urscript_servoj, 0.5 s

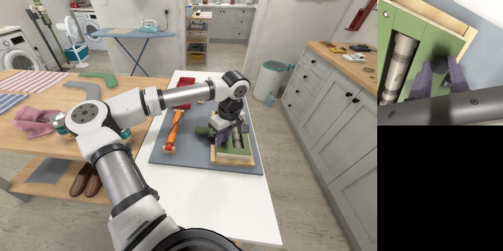R joints -51 101 80 118 76 93 74, 655 -70 77, 0 0 -100, -62 79 0, 25. Torso joints 617. Base. Camera 252 10 514, 73 9 -68, 12 -99 0
servoj([-0.8865, 1.7595, 1.4019, 2.0522, 1.3238, 1.6259, 1.2896])
rq_move(196)
set_torso([0.617])
set_base([0.000, 0.000, 0.0000])

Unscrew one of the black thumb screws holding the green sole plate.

servoj([-0.8991, 1.8844, 1.4728, 2.0477, 1.2423, 1.5094, 0.1281])
rq_move(254)
set_base([0.000, 0.000, -0.0001])
